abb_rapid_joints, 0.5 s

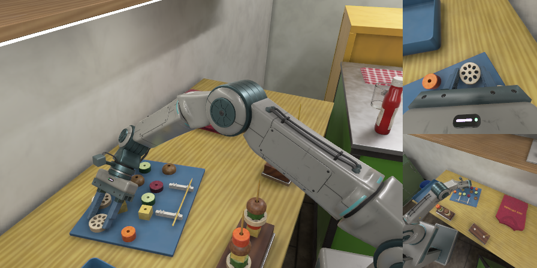R joints 31 66 10 64 40 64 62, 706 -134 29, 24 67 -70, 94 -34 -1, 48. Torso joints 499. Base. Camera 312 374 657, 20 -82 -53, -97 -23 0
MoveAbsJ [30.8,65.6,10.4,63.5,40.5,64.1,61.8], vmax, fine, tool0;
g_MoveTo 48.5;
Set_torso [499.2];
Set_base [0.0,0.0,0.0];

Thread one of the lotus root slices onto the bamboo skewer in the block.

MoveAbsJ [33.8,57.1,10.4,73.0,42.5,62.1,62.2], vmax, fine, tool0;
g_MoveTo 45.2;
Set_base [-0.2,0.0,0.0];
